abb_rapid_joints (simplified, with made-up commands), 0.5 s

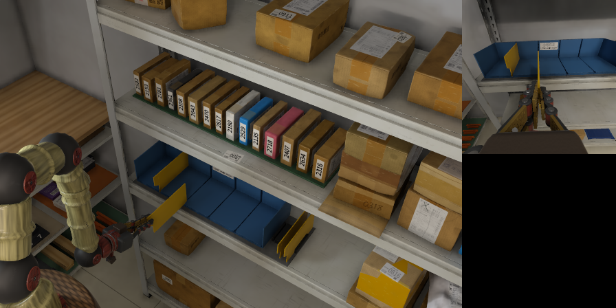R joints -25 28 79 79 23 -75 2, 574 136 91, 94 1 -35, 1 -100 0, 2. Torso joints 396. Base. Camera -233 -797 1483, 61 43 -67, 58 -81 0
MoveAbsJ [-24.9,27.6,79.1,78.6,23.5,-74.8,2.2], v10, fine, tool0;
g_MoveTo 2.2;
Set_torso [395.8];
Set_base [0.0,0.0,0.0];

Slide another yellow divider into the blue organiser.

MoveAbsJ [-22.3,30.0,76.3,75.0,21.3,-71.2,0.4], v30, fine, tool0;
g_MoveTo 0.3;
Set_base [-0.1,0.0,0.0];
